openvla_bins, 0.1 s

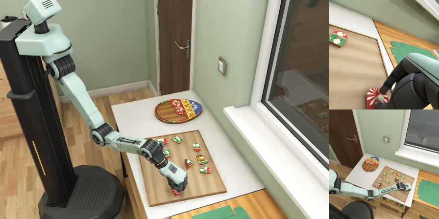R 60 376 1551, 2 80 61, 91 24 -34, 10, tips 19 35 148, 21 77 150, 8 52 89, -13 49 80. Base. Camera 2025, -2 -80 -60

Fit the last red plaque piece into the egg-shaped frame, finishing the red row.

128 128 128 128 128 128 10 128 130 128 128 126 128 128 128 128 128 128 128 128 128 128
